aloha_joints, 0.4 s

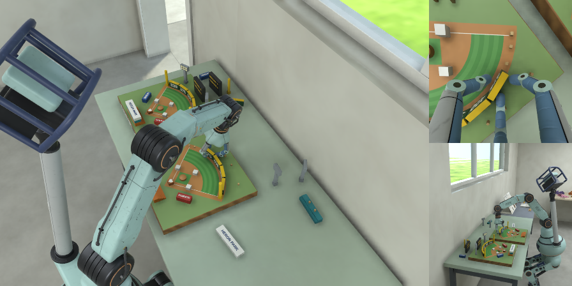R joints -16 22 80 12 69 5, 491 199 51, -12 23 -97, 99 11 -10, 37, tips 0 -27 146, 22 13 146, -23 13 146. Torso joints 109. Base. Camera -77 -582 1154, 41 54 -74, 79 -61 -1
[-0.274, 0.387, 1.400, 0.214, 1.213, 0.087, 0.26, 0.000, -0.027, 0.146, 0.022, 0.013, 0.146, -0.023, 0.013, 0.146, 0.109, 0.000, 0.000, 0.000]

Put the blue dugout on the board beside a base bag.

[-0.280, 0.351, 1.308, 0.205, 1.337, 0.120, 0.26, 0.000, -0.027, 0.146, 0.023, 0.014, 0.146, -0.023, 0.013, 0.147, 0.109, 0.000, 0.000, 0.000]
